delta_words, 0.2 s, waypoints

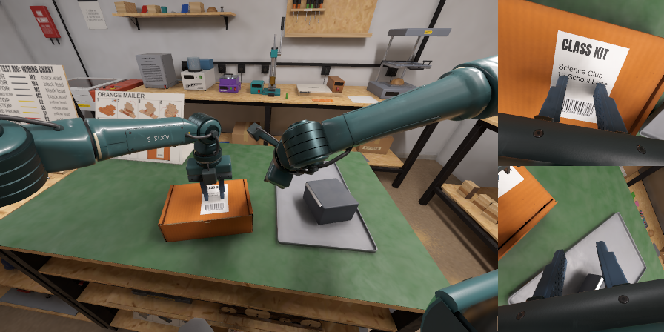R 67 289 399, -10 71 70, 39 -62 68, 39. L -102 383 396, 0 100 0, 99 0 14, 34. Base. Camera 471, 0 58 82, 100 0 0

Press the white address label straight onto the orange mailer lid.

R right 36 up 16 away 9 tipnear 1 cw 1 tipleft 1 open 31 L down 6 tipaway 0 close 1 B500500500
